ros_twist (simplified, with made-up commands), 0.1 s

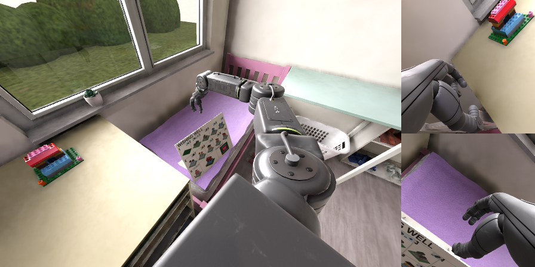R 561 -487 898, -27 0 -96, 96 -1 -27, 40, tips 13 13 105, 20 66 106, 5 66 105, -8 33 55, -18 33 50. L 512 408 1007, 0 0 -100, -100 0 0, 22, tips 14 -16 90, 13 -63 92, 5 -37 63, -8 -34 55, -18 -33 50. Base. Head -45 48. Camera 109 -56 1383, 47 -48 -74, -71 -71 0

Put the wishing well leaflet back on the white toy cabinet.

right_twist: {linear: {x: -0.032, y: 0.003, z: -0.180}, angular: {x: 0.00, y: 0.00, z: 0.00}}
right_gripper: {position: 0.031}
right_thumb: {thumb_x: 0.000, thumb_y: 0.000, thumb_z: 0.000}
right_index: {index_x: 0.000, index_y: -0.049, index_z: 0.000}
right_middle: {middle_x: 0.000, middle_y: -0.045, middle_z: 0.004}
right_ring: {ring_x: 0.000, ring_y: 0.000, ring_z: 0.000}
right_little: {little_x: 0.000, little_y: 0.000, little_z: 0.000}
left_twist: {linear: {x: 0.000, y: 0.000, z: 0.000}, angular: {x: 0.00, y: 0.00, z: 0.00}}
left_gripper: {position: 0.022}
left_thumb: {thumb_x: 0.000, thumb_y: 0.000, thumb_z: 0.000}
left_index: {index_x: 0.000, index_y: 0.000, index_z: 0.000}
left_middle: {middle_x: 0.000, middle_y: 0.000, middle_z: 0.000}
left_ring: {ring_x: 0.000, ring_y: 0.000, ring_z: 0.000}
left_little: {little_x: 0.000, little_y: 0.000, little_z: 0.000}
cmd_vel: {linear: {x: 0.000, y: 0.000}, angular: {z: 0.00}}
head: {pan: 0.00, tilt: 0.00}
